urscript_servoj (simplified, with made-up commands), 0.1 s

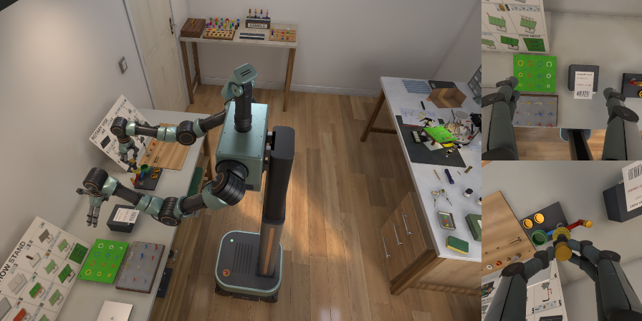R joints 57 -13 48 -6 -104 -60, 663 -105 225, 1 3 -100, 35 94 3, 15, tips 0 -16 145, 12 16 146, -12 16 146. L joints 44 0 84 0 -111 90, 655 238 288, 29 0 -96, 0 -100 0, 126, tips 0 75 145, 12 -74 147, -12 -74 147. Torso joints 855. Base. Camera -50 827 1384, 9 -65 -75, -99 -14 0
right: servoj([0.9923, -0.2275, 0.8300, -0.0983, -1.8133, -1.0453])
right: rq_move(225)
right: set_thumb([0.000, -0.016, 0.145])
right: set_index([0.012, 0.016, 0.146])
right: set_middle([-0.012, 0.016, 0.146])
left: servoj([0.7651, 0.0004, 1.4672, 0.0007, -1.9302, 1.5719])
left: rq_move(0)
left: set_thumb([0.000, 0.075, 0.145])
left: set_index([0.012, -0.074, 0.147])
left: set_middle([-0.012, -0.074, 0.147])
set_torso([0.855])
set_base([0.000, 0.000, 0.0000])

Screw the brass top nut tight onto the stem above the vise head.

right: servoj([0.9793, -0.2394, 0.8546, -0.1277, -1.8175, -0.5610])
right: rq_move(254)
right: set_thumb([0.000, 0.009, 0.132])
right: set_index([0.012, -0.005, 0.138])
right: set_middle([-0.012, -0.005, 0.137])
left: servoj([0.7641, 0.0010, 1.4687, 0.0015, -1.9305, 1.5720])
set_base([0.000, 0.000, 0.0001])
